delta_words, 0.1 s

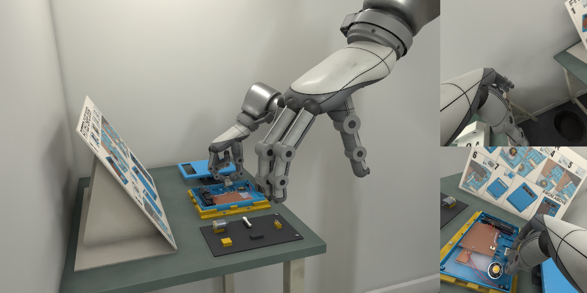R 4 372 942, 2 99 -15, -99 -1 -15, 1, tips 18 39 122, 19 64 124, 7 48 70, -11 46 62. L 101 158 407, 0 100 0, 92 0 39, 104, tips 9 10 133, 25 -112 135, 6 -113 135, -11 -113 131. Base. Camera 410, -1 29 96, 100 4 0

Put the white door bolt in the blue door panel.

R left 1 down 9 tipaway 5 tipleft 1 close 1t500504499i501495498m500500500r500500500 L right 0 B500500500
